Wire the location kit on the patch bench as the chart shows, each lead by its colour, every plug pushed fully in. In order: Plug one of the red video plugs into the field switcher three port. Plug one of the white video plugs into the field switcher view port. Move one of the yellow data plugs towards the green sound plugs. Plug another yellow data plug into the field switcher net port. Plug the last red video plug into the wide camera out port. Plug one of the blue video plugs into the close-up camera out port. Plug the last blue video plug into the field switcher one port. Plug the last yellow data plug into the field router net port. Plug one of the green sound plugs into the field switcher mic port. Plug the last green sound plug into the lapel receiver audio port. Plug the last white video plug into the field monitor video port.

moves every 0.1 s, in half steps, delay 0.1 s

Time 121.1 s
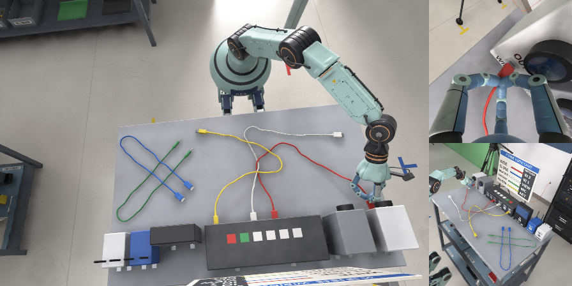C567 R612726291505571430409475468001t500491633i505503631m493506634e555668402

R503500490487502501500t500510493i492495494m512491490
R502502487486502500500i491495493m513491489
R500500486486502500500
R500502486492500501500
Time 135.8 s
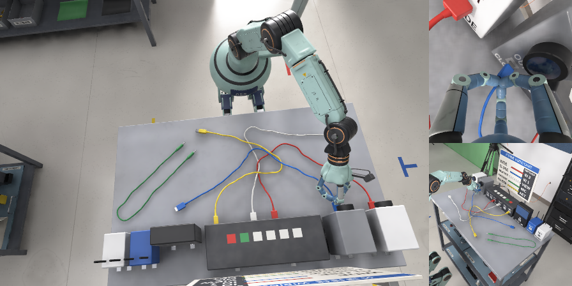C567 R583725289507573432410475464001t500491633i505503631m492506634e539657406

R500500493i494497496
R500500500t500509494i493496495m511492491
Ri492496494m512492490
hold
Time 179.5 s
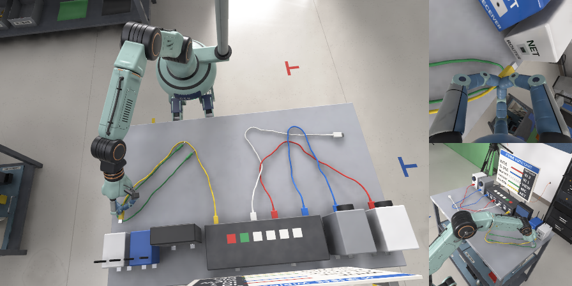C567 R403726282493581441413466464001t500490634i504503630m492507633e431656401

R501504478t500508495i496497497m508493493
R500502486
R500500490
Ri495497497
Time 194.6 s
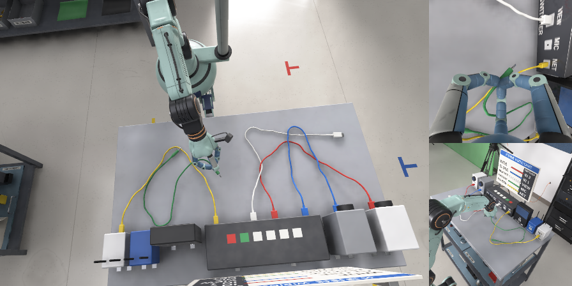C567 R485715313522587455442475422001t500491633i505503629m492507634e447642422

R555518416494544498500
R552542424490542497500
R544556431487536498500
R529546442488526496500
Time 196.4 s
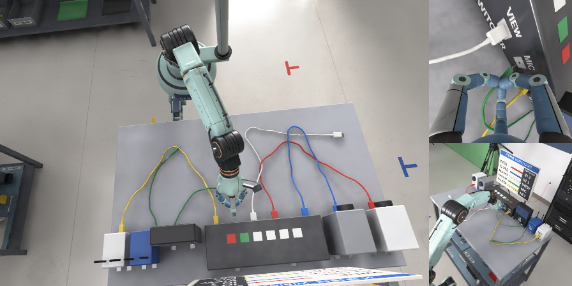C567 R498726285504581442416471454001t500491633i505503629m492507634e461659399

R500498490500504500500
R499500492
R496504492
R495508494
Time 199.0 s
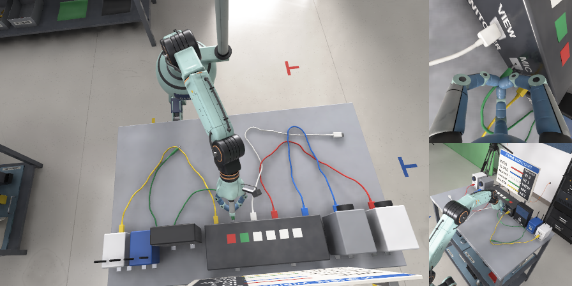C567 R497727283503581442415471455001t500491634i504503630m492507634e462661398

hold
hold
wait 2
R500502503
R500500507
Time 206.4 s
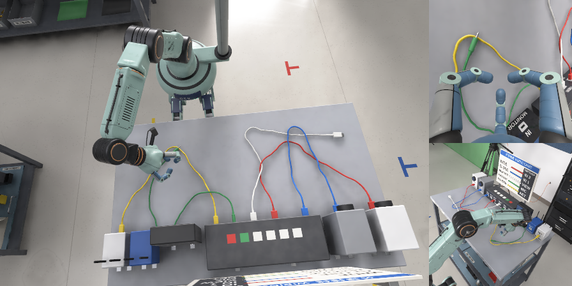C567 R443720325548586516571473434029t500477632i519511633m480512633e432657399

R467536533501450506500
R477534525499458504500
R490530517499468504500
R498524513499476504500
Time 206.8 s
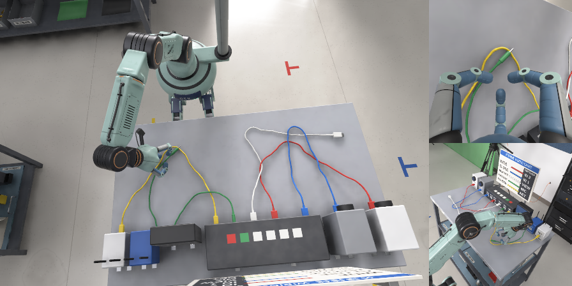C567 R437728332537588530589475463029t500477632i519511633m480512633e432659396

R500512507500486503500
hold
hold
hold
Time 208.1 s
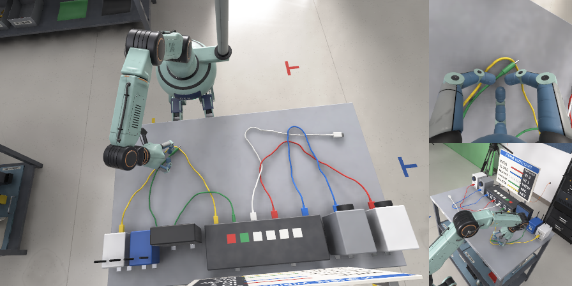C567 R439731336533589532592477469019t500482632i515508632m485508632e434656399

R507504507
R507504505
R505506506
R505508506
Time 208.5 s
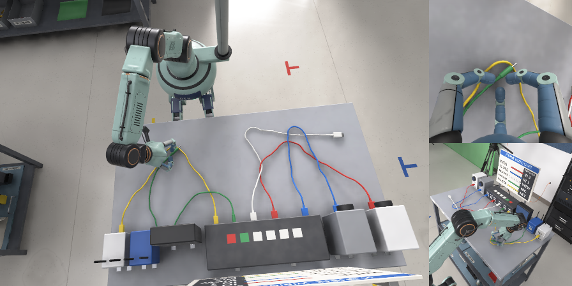C567 R440732338533589532592477469020t500482633i516509633m484509632e435655400

R505508503
R503506502
R502506501
R500506500
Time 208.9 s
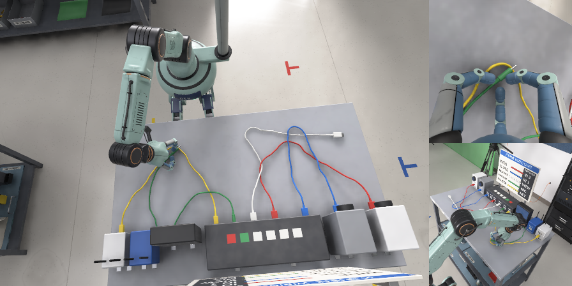C567 R441734338533589532592477469021t500482633i516509633m484509632e435655400

R500506500
R500504500
R500504500
R500506500
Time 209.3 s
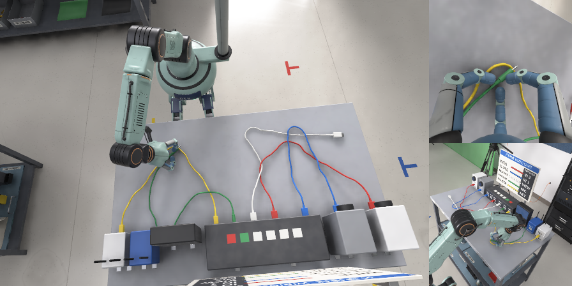C567 R441735338533589532592477469020t500482633i516509633m484509632e435655400

R500500500
Rt500499500
hold
hold
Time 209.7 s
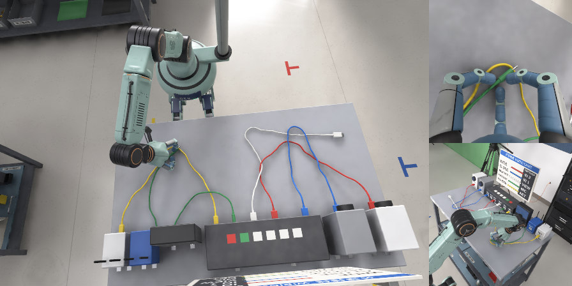C567 R441735338533589532592477469020t500482632i516509633m484509632e435655400

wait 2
Rt500501500i499499500m501500500
R500504500t500505500i496497500m504498500
R500506500
R500506500t500499500i499499499m501500499
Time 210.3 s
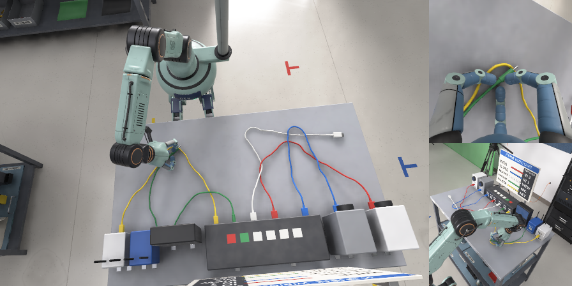C567 R441735338533589532592477469014t500486632i513507633m487507632e435655400

R500506500t500501499i496498497m504498498
R500506500t500504498i493496496m506496496
R500506500t500506497i490495494m509495494
Rt500505498
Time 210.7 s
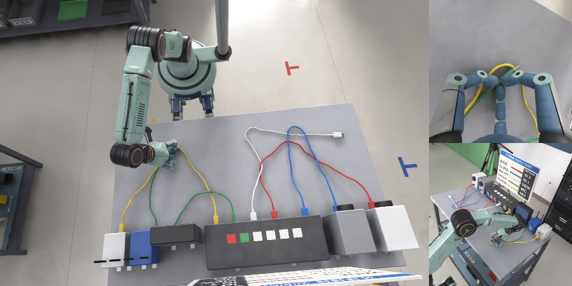C567 R441736339533589532592477469005t500488630i508504629m491506630e435656400

Rt500505498i495497497m507495495
Rm506495496
Rt500504499i496498499
Rt500502500i498499500m503498499
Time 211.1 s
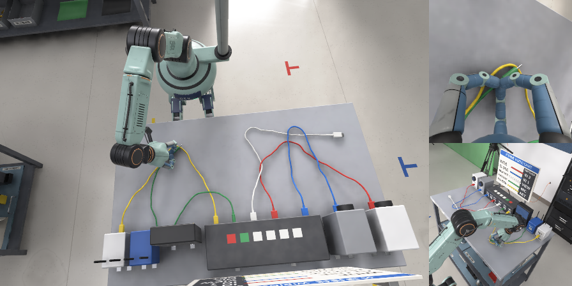C567 R441736339533589532592477469000t500490629i506503628m493504629e435656400

Rt500500501i500501501m501499500
Rt500501501i500500501
Rt500497503i499500504m497502503
hold
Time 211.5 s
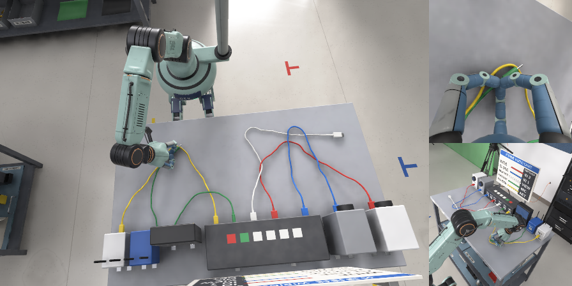C567 R441736339533589532592477469001t500490631i506503630m492505630e435656400

Ri498499503
Ri497499502
R500500500i497498501
Ri497498501
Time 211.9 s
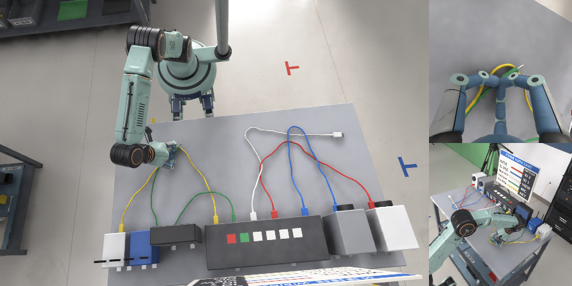C567 R441735338533589532592477469002t500488632i503502632m489506633e435656400

Rt500501500i499500500m501499499
R500504500t500504498i496498497m505497497
Rt500507496i493496494m509495494
Rt500507495i491495492m510494493
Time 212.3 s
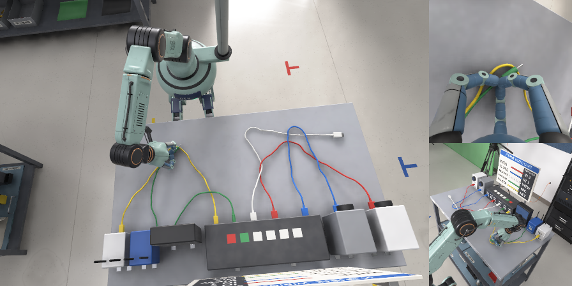C567 R441735338533589532592477469000t500490632i503501631m491505632e435656400

Rt500501501i499500501m501500501
Rt500504501i497499501m503499501
Rt500492501i513508501m493505501
R500500500t500489500
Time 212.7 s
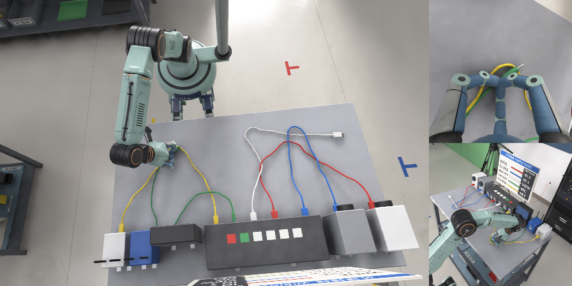C567 R441735338533589532592477469002t500490633i504503632m490506633e435656400

R500498500t500488500
R500494500t500491501i508504501
R498492499t500489501i507504501m495503500
R495486494t500491500
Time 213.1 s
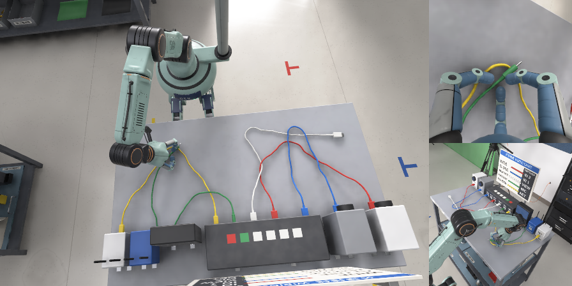C567 R441734338533589532592477469025t500476633i517510633m484510633e435655400

R488482489t500498500i503501500m496502500
R484482484t500504500
R485488487
R493494493t500503500
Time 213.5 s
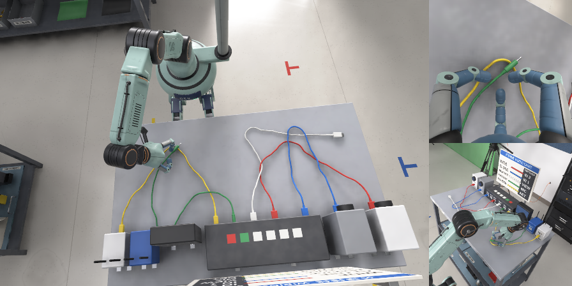C567 R438730336533589532592477469031t500476633i520511633m480511633e434657399

hold
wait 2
Rt500502500i498499500m502499500
R504502505t500502499i496498498m504498498
R507502507501500498500t500505500i496498500m504498500
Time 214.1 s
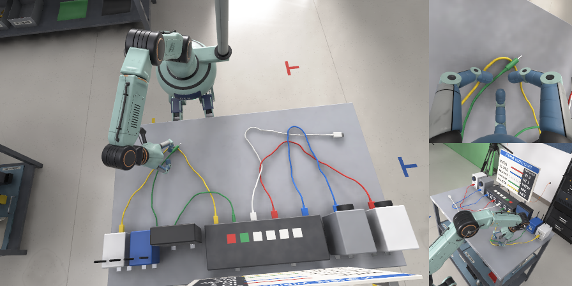C567 R438730335533589532592477469028t500478633i519511633m481511633e434657399

R507502507t500502499i496498498m503498498
R507502507501498498500t500500501i500500501m500500501
R509502509502498497500t500500499i498499499m502499499
R510502507t500500501i500500501m500500501
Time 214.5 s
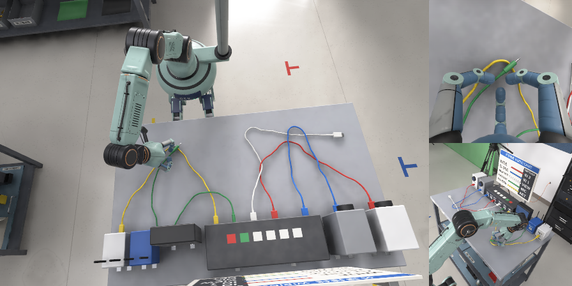C567 R440731337534588533592476469022t500480632i516509632m484509632e434656399

R508504506501500498500t500502499i498499499m502499499
R507502507501498498500t500501501i500501501m500500501
R507502507501498498500
R507504507501500498500
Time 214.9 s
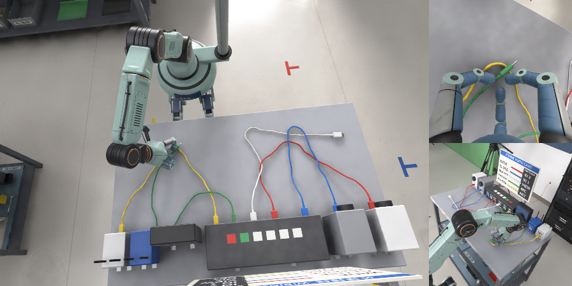C567 R441731339535587535592475470020t500481632i515509632m485509632e435656400

R507506507
R507508507i501500500
R507508505
R503506502
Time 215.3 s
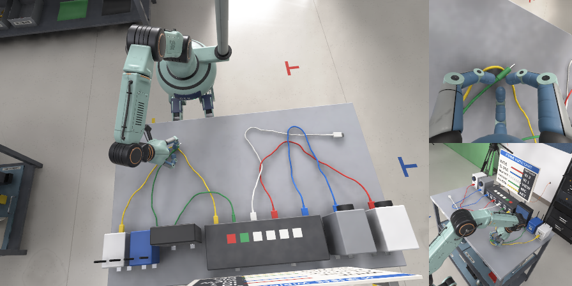C567 R443733340535587535592475470021t500481633i516509633m484509633e435655401

R502506501
R500506500
R500506500
R500506500
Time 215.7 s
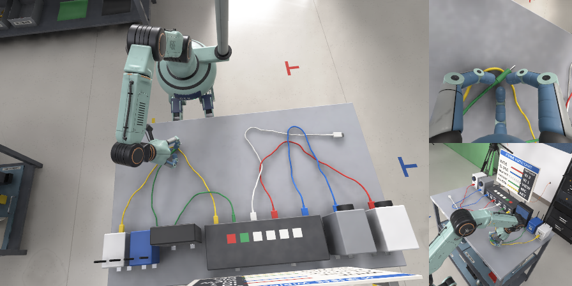C567 R443734341535587535592475470021t500481633i516509633m484509633e435655401

R500506500
R500506500
R500500500
hold
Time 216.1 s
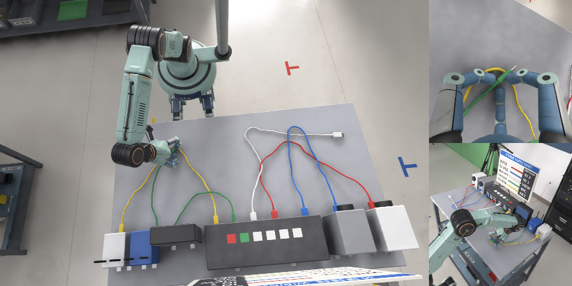C567 R443735341535587535592475470020t500482632i516509633m484509633e435655401

hold
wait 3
R500502500t500505500i496497500m504497500
R500504500
R500506500t500502500i498499500m502499500
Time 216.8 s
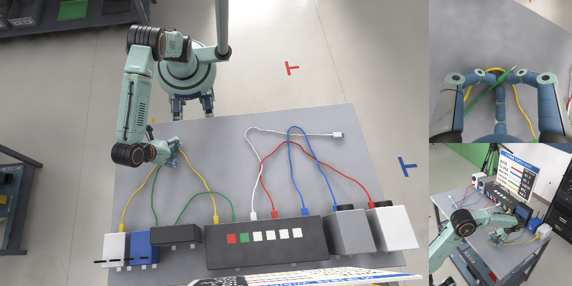C567 R443735341535587535592475470014t500485633i514508633m487507633e435655400

R502508501t500502499i497498498m503498498
Rt500504497i494497496m506497496
Rt500506496i491495494m509495493
R503506500t500506497
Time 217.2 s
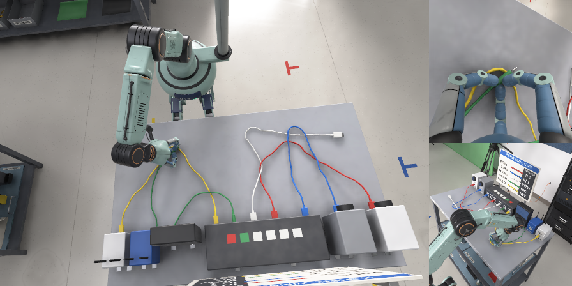C567 R443735341535587535592475470007t500487631i509505629m490507631e435655400

Ri495497497m508495494
Ri497499500m507494495
Rt500506497
Ri497499500
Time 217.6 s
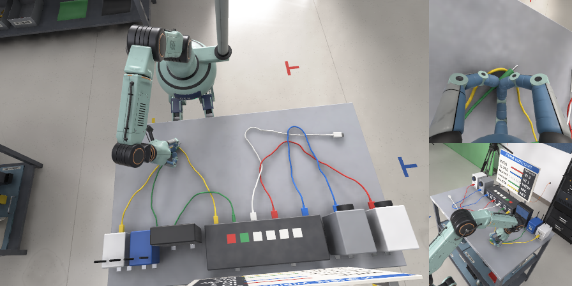C567 R443735341535587535592475470002t500489631i505503627m492507631e435655400

Rm507493495
Rt500506497
hold
hold
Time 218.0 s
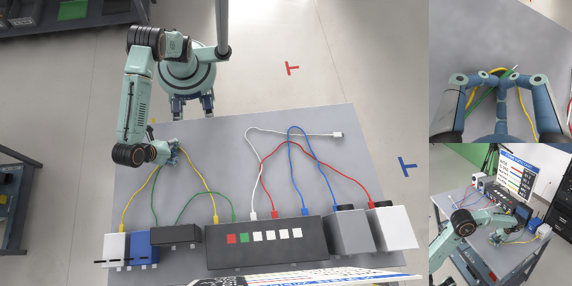C567 R443735341535587535592475470002t500489632i505503627m492507631e435655400

Rt500507496i496498499m508493494
R502498501500502500500
R505486503500508500500t500508495i495498498m509492493
R510478510501522498500
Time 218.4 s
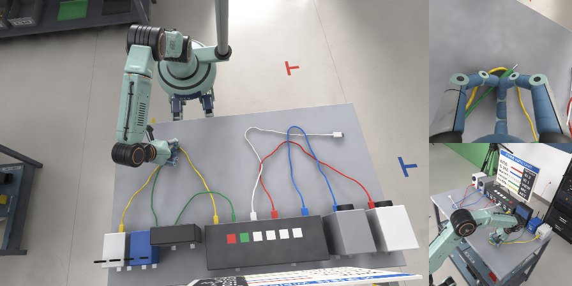C567 R444734341536587534591475467002t500489632i505502628m492507632e436654401

R514474515500538500500t500506497i498499500m506494495
R520476517500550500500i498499499
R524480517500554500500m507493495
R527482514500556500500t500507496i496498498m508493494
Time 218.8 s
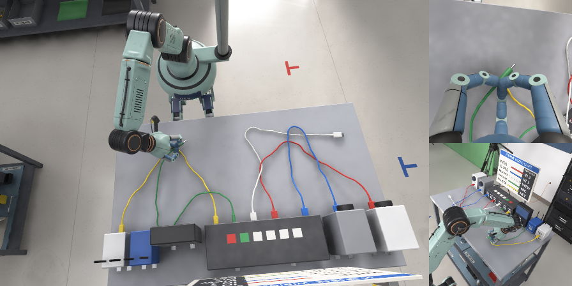C567 R448729344545587520575475438001t500490633i505503629m492507633e437647412

R529482511500558500500
R529484508500558500500m507493494
R528488505500556500500t500507495i495497497m509492493
R530492502500556500500t500508494i494497496m510491491
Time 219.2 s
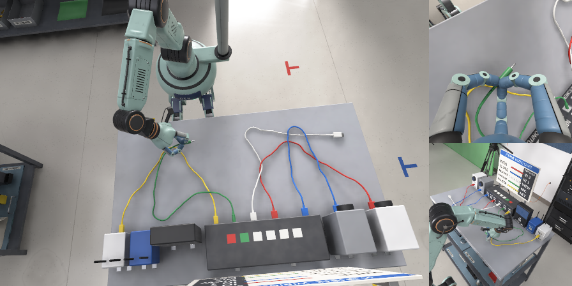C567 R455726345550587499542475413001t500490633i505503629m493507633e440640425

R531494498500558500500t500509494m511491491
R531496495502558501500i493496496
R527498493502556501500
R527496490499556502500i493496495
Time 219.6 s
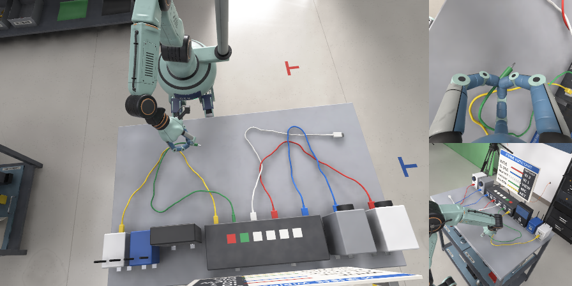C567 R461725343545587479501476403001t500490633i505502630m493507634e442636436

R527496487499558502500
R526492477500554500500
R524486463500548500500
R506474447498540499500t500509494i494497496m510491491
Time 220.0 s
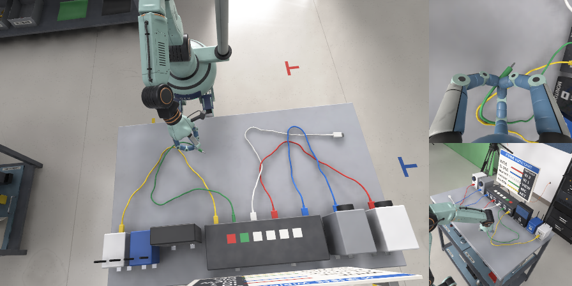C567 R466723338533587463463476410001t500490633i505502630m493507634e442635441

R479462433497534500500t500507495i496498497m508492493
R453460425497530500500
R437468426498526499500t500508495i495498497m509492492
R430480430498524499500t500509494i494497496m510491491
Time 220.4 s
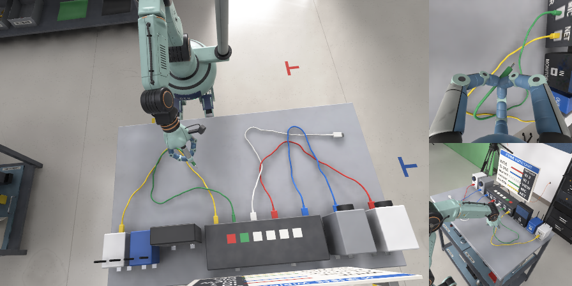C567 R458715322524587456444476421001t500490633i505502630m493507634e443637433

R427492430497526500500i493496495m511491490
R425504429497526500500t500510493
R424514431497524500500
R427524430497524500500
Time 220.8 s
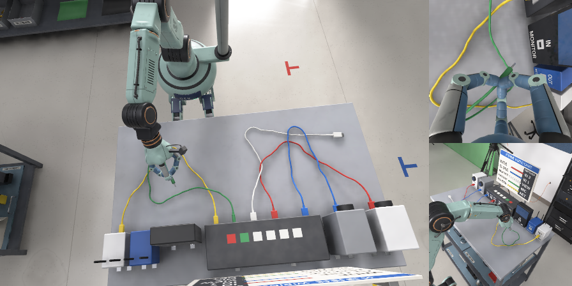C567 R441716307516586452430475433001t500490633i505502630m493507634e441642421

R430532430497524500500
R440538430497522500500
R450540430496520502500
R465534436496516502500
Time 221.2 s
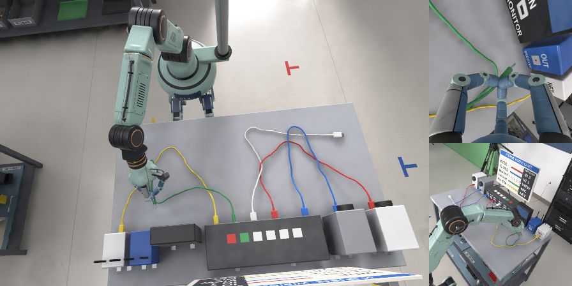C567 R427723291508585449420475446001t500490633i505502630m493507634e437650407

R481524444497512500500
R493516458499508502500
R500508473499504502500t500509494i494497496m510491491
R502502484t500507495i496498497m508492493
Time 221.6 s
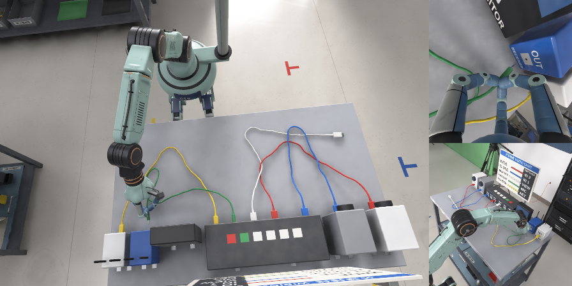C567 R425727282504585448417474451001t500490633i505502630m493507634e436657399

R501500488
R501500491
hold
R500500500
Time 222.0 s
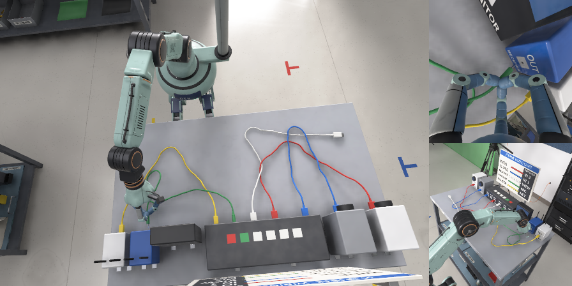C567 R425727280504585447417474451001t500490634i505503630m493507634e435658397

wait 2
R501498498500502500500
R501494496498504499500
R500492493498506499500
R499492492500506500500
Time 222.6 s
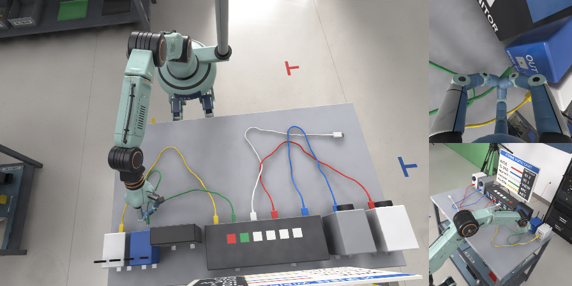C567 R425726279503585447416474453001t500490634i505503630m493507634e436658397

R500494490500506500500
R499500492
R496504492
R495508494
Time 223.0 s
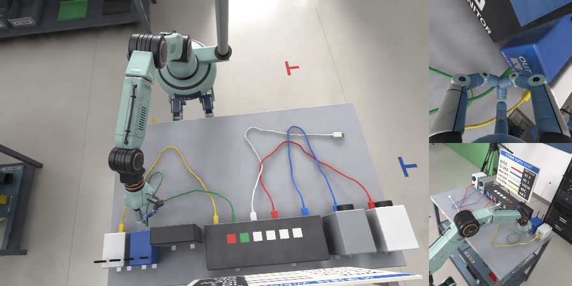C567 R425725278501585447414474456001t500490634i505503630m493507634e436660396

R496508495
R498502496
R499500494
R502498494
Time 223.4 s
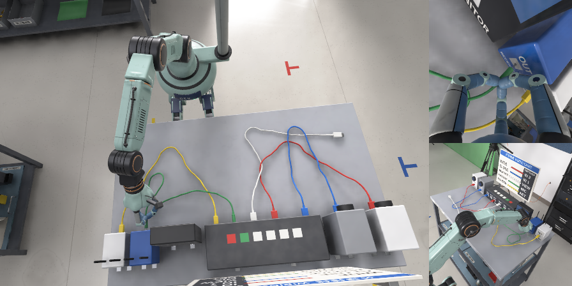C567 R424726276501585447414474456001t500490633i505503630m493507634e435661395

R502498494t500508495i495497497m509492492
R502498494t500509494i494497496m510491491
R501500491i493496495m511491490
R501502491t500510493m512491490
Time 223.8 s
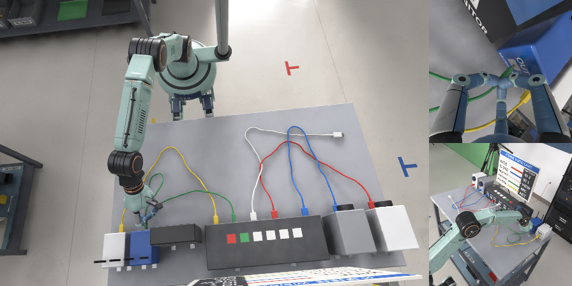C567 R424726276501585447414474456001t500490634i505502630m492507634e435661394

R500502493
R500500500
hold
hold
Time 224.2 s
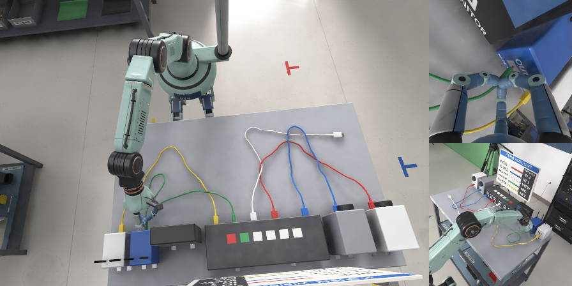C567 R424726275501585447414474456001t500490634i505502630m493507634e435661394

hold
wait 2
R501500496497500500500t500508495i495497497m509492492
R500500493492500501500
R501500491487500501500t500509494i494497496m510492491
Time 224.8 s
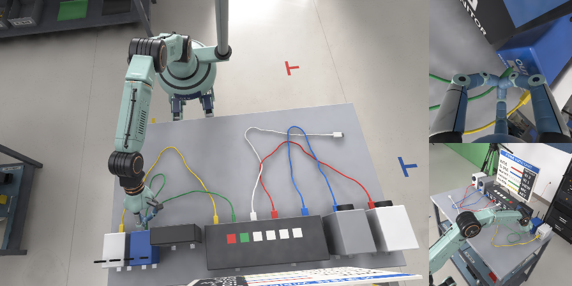C567 R424726275501583445414472457001t500490634i504502630m492507634e435661395

R503500490488500499500t500510493i493496495m512491490
R502500487488500499500t500511492i492496494m513491489
R500500486490500500500
R500500483493500500500
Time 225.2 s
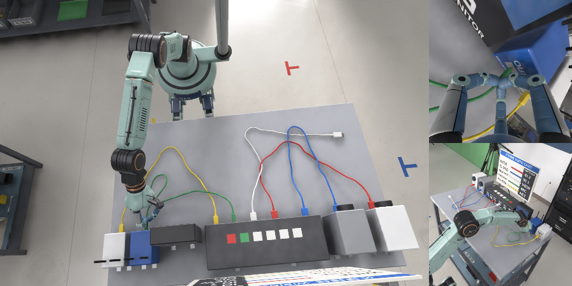C567 R425726274501579438414469459001t500490634i504502630m492506634e436659396

R500502483
R500502483
R500502480
R501502478
